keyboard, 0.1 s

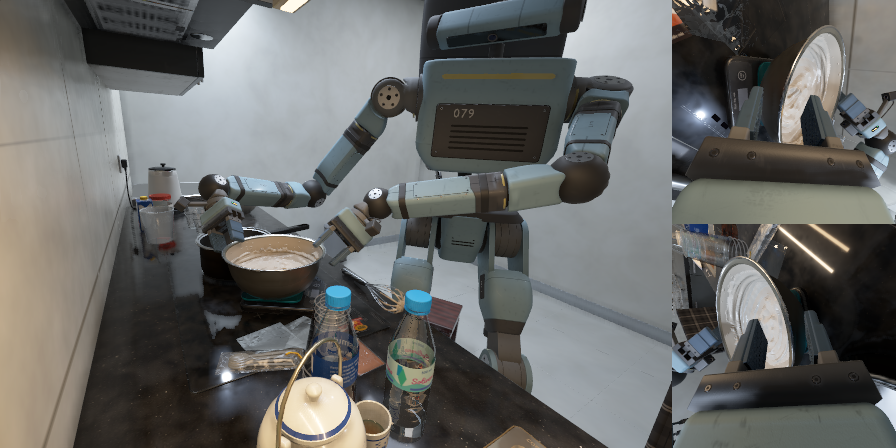R -249 258 714, 41 63 -65, -77 63 12, 46. L -11 257 674, -70 61 -37, -69 -71 13, 46. Camera 397, 1 27 96, 100 -4 0

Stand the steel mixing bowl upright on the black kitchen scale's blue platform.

R> a3 r16 w10 z14 L> d11 r15 w5 z13
